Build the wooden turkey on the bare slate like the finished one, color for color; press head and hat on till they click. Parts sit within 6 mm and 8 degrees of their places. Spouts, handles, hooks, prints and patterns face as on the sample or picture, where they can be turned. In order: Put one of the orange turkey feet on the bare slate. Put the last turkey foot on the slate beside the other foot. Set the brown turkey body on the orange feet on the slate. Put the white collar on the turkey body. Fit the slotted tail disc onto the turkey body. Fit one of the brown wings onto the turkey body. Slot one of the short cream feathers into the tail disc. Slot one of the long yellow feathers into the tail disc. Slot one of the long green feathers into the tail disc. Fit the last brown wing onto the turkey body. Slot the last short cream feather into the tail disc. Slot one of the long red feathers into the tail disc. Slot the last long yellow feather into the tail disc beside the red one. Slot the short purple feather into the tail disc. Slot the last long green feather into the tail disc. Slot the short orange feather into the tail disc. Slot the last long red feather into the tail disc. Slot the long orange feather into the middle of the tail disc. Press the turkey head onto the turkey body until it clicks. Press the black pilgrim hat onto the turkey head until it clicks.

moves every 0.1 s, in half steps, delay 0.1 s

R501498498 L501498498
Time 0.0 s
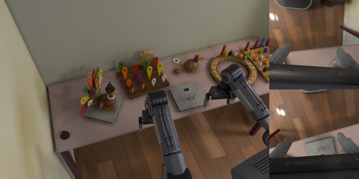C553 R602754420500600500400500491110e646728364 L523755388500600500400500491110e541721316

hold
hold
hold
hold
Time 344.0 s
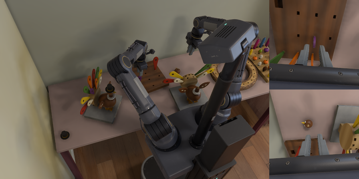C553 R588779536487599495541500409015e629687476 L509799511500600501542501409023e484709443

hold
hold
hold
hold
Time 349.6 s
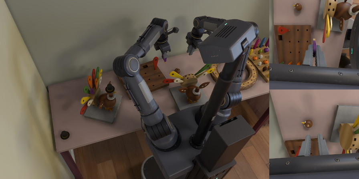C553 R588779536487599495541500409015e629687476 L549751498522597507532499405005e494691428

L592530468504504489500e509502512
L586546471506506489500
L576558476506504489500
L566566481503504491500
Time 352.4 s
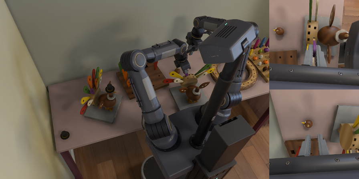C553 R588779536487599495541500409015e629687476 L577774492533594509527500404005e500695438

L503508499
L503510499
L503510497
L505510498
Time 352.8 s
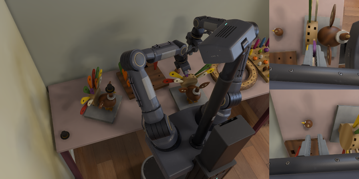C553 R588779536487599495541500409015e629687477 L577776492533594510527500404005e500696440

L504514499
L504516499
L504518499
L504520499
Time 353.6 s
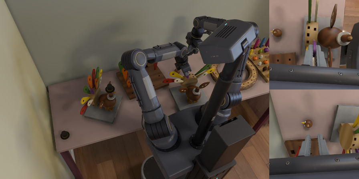C553 R588779536487599495541500409015e629687477 L579779492534594510527500404005e501697442

L501500498500500500500
L499500497
hold
hold
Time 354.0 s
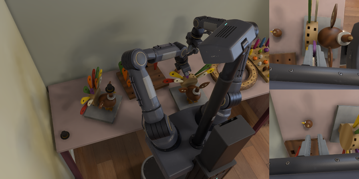C553 R588779536487599495541500409015e629687477 L579779492534594509527500404005e501697441

hold
hold
hold
hold
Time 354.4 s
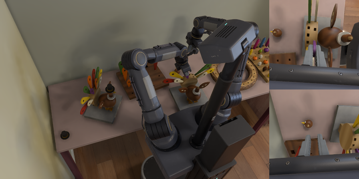C553 R588779536487599495541500409015e629687477 L579779492534594509527500404005e501697441

hold
hold
hold
hold
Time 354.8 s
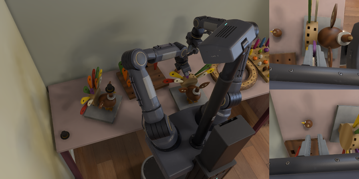C553 R588779536487599495541500409015e629687477 L579779492534594509527500404005e501697441

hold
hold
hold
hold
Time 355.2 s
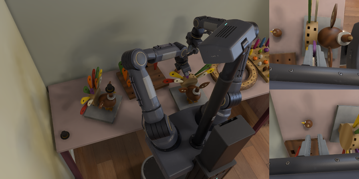C553 R588779536487599495541500409015e629687477 L579779492534594509527500404005e501697441

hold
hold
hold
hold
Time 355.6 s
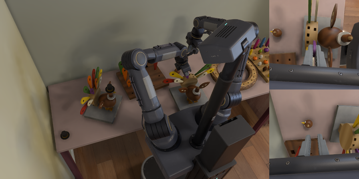C553 R588779536487599495541500409015e629687477 L579779492534594509527500404005e501697441

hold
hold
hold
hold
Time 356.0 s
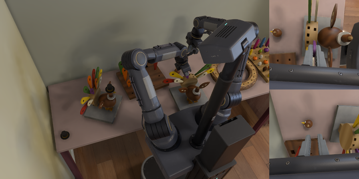C553 R588779536487599495541500409015e629687477 L579779492534594509527500404005e501697441

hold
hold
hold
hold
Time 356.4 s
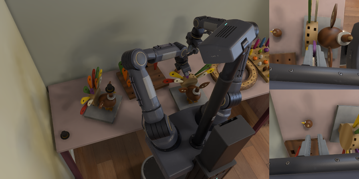C553 R588779536487599495541500409015e629687477 L579779492534594509527500404005e501697441

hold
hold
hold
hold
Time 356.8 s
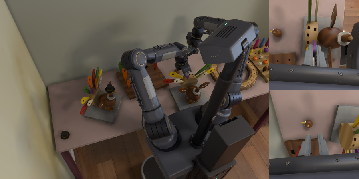C553 R588779536487599495541500409015e629687477 L579779492534594509527500404005e501697441

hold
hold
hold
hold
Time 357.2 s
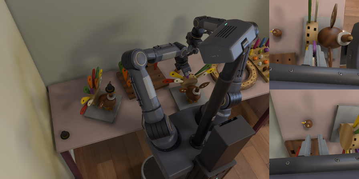C553 R588779536487599495541500409015e629687477 L579779492534594509527500404005e501697441

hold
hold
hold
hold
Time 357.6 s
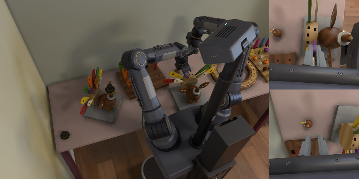C553 R588779536487599495541500409015e629687477 L579779492534594509527500404005e501697441

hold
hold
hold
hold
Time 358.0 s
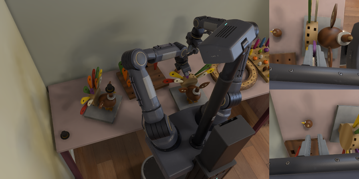C553 R588779536487599495541500409015e629687477 L579779492534594509527500404005e501697441

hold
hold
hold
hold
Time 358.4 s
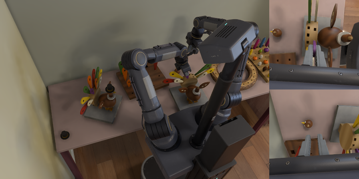C553 R588779536487599495541500409015e629687477 L579779492534594509527500404005e501697441

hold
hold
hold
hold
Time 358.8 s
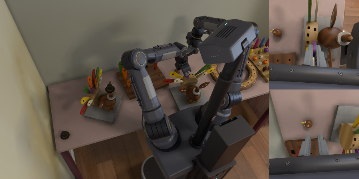C553 R588779536487599495541500409015e629687477 L579779492534594509527500404005e501697441

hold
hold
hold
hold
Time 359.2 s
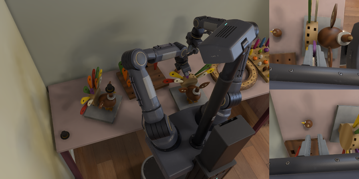C553 R588779536487599495541500409015e629687477 L579779492534594509527500404005e501697441

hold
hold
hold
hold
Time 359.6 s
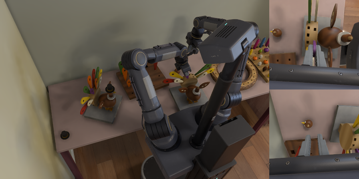C553 R588779536487599495541500409015e629687477 L579779492534594509527500404005e501697441

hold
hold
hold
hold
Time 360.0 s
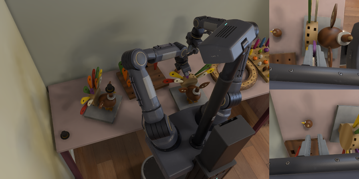C553 R588779536487599495541500409015e629687477 L579779492534594509527500404005e501697441

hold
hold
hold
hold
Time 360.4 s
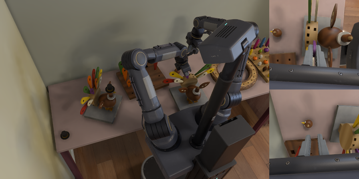C553 R588779536487599495541500409015e629687477 L579779492534594509527500404005e501697441

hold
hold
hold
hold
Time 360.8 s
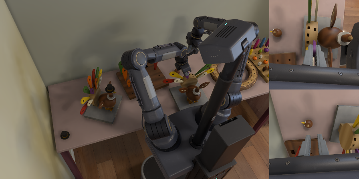C553 R588779536487599495541500409015e629687477 L579779492534594509527500404005e501697441

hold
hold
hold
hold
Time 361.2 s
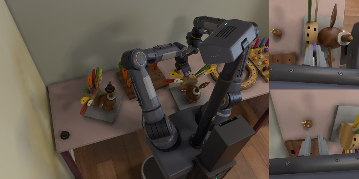C553 R588779536487599495541500409015e629687477 L579779492534594509527500404005e501697441

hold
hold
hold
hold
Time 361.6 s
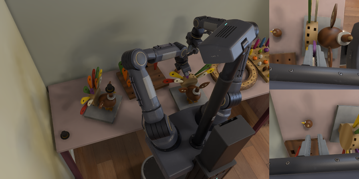C553 R588779536487599495541500409015e629687477 L579779492534594509527500404005e501697441

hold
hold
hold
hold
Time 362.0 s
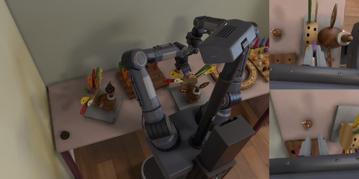C553 R588779536487599495541500409015e629687477 L579779492534594509527500404005e501697441

L501500498500500500510
hold
L499500497
hold
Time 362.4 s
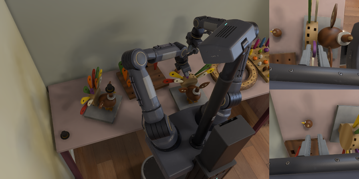C553 R588779536487599495541500409015e629687477 L579779492534594509527500404015e501697442

L499496497502498501500
L497488497
L493478495500500500500
L485460495
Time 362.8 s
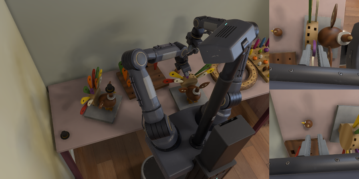C553 R589779536487599495541500409015e629687476 L578777492533594510528500404015e501696440

L474448495499500502508
L452452504498500506500
L432464519497498508500
L414476529494496511500e475508493
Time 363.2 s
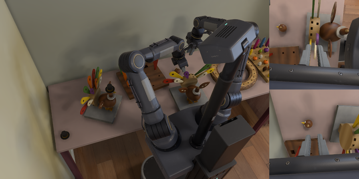C553 R589779536487599495541500409015e629687477 L568767494530595509528500404015e497693434

L403486536493496513500
L399494539493496514500
L403498540493496514500
L401500542493496514500
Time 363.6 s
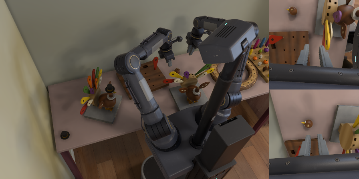C553 R588779536487599495541500409015e629687476 L546766503520598504532498405023e493696435

L403500540495496515500e490522522
L403500540495496515500e491524526
L399500541492496516500e496526530
L399502541492496516500e499526534
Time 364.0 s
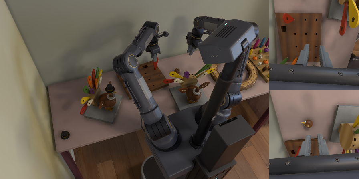C553 R588779536487599495541500409015e629687476 L524766513509600499535496406023e491701440

L401506540494496517500e500530536
L400512537495496515500
L404522532495496515500
L406536526494496517500
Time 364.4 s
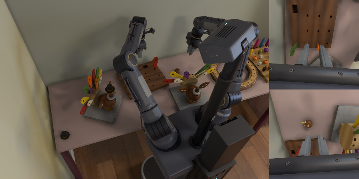C553 R588779536487599495541500409015e629687476 L502769522498600494538496408023e491708447

L411548524495498515500
L419550531496498511500
L427548538499498508500
L450544533501500504500
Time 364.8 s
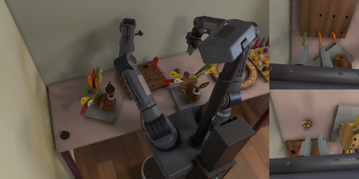C553 R588779536487599495541500409015e629687476 L484780529490599491540496408023e491718456

L469542523
L483534511
L494524500
L499512496
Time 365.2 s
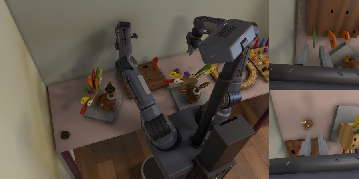C553 R588779536487599495541500409015e629687476 L480788532489599491540496408023e491724459

hold
L501498498
hold
hold
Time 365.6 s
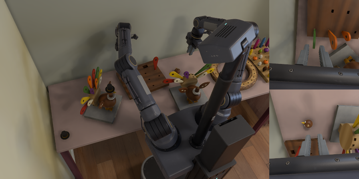C553 R588779536487599495541500409015e629687476 L480788532489599491540496408023e491724459

hold
hold
hold
hold
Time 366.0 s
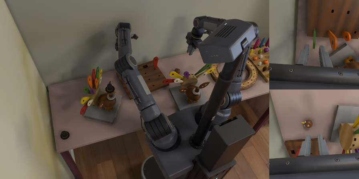C553 R588779536487599495541500409015e629687476 L480788532489599491540496408023e491724459

hold
hold
hold
hold
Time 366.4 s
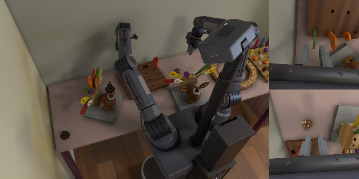C553 R588779536487599495541500409015e629687476 L480788532489599491540496408023e491724459

hold
hold
hold
hold
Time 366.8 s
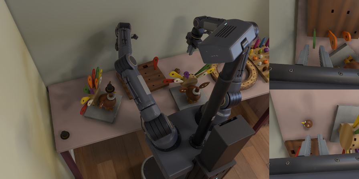C553 R588779536487599495541500409015e629687476 L480788532489599491540496408023e491724459

hold
hold
L500504494502498501500
L501512492504498501500
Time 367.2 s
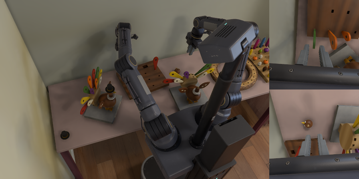C553 R588779536487599495541500409015e629687476 L480788532489599491540497409023e490724459

L500524489506498502500e480500491
L500534489
L498538493504500501500
L498538495
